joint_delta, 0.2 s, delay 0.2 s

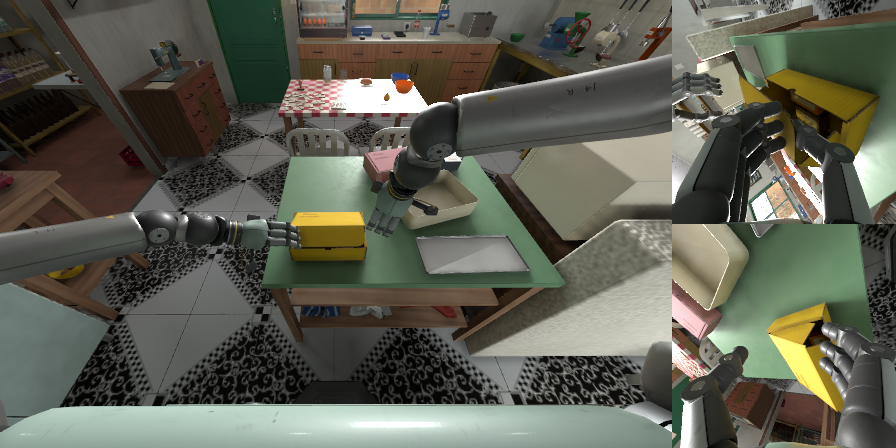R joints 122 31 -120 118 -62 -6 16, 560 -131 220, 42 4 -91, -85 37 -37, 85, tips 0 -52 145, 23 51 147, 0 50 147, -23 51 147. L joints 86 66 -112 114 -14 17 40, 519 119 150, 25 -83 -50, 27 56 -78, 4, tips 0 13 146, 23 -12 146, 0 -8 145, -23 -3 144. Torso joints 716. Base. Head 0 49. Camera 133 1 660, 66 0 -75, 0 -100 0

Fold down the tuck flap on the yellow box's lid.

R483422512435492562406501t500499500i500500500m500500500r500500500 L449518490529597420350496t500487494i500509497m500503499r500501500 B500500500 E500500
